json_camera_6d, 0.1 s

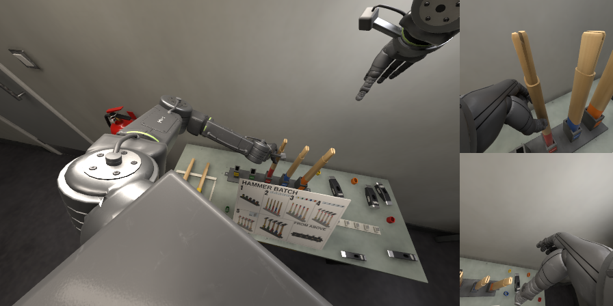R 318 -157 359, 0 57 82, 63 -64 44, 81, tips 13 -10 103, 18 89 104, 3 90 105, -11 90 102, -24 88 86. L 209 25 690, 46 61 65, -25 79 -56, 15, tips 12 -20 104, 13 -57 105, 5 -38 53, -8 -36 47, -18 -36 43. Base. Head 39 55. Camera 834, 0 -57 -82
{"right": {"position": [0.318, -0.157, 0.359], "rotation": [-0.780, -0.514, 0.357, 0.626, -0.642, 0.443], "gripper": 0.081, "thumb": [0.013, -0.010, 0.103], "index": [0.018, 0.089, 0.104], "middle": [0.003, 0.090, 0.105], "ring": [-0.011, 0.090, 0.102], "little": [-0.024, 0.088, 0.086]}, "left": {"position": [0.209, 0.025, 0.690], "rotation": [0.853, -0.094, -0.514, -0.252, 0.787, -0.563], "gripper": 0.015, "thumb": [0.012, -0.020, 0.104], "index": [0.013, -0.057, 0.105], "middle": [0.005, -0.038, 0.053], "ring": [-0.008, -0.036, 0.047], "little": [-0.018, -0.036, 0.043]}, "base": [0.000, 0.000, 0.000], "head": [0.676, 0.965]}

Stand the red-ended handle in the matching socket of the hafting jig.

{"right": {"position": [0.318, -0.157, 0.359], "rotation": [-0.780, -0.514, 0.357, 0.626, -0.642, 0.443], "gripper": 0.081, "thumb": [0.013, -0.010, 0.103], "index": [0.018, 0.089, 0.104], "middle": [0.003, 0.090, 0.105], "ring": [-0.011, 0.090, 0.102], "little": [-0.024, 0.088, 0.086]}, "left": {"position": [0.208, 0.042, 0.714], "rotation": [0.853, -0.094, -0.513, -0.251, 0.789, -0.561], "gripper": 0.000, "thumb": [0.013, -0.028, 0.103], "index": [0.014, -0.050, 0.104], "middle": [0.005, -0.038, 0.053], "ring": [-0.009, -0.036, 0.047], "little": [-0.018, -0.036, 0.043]}, "base": [0.000, 0.000, 0.000], "head": [0.676, 0.965]}
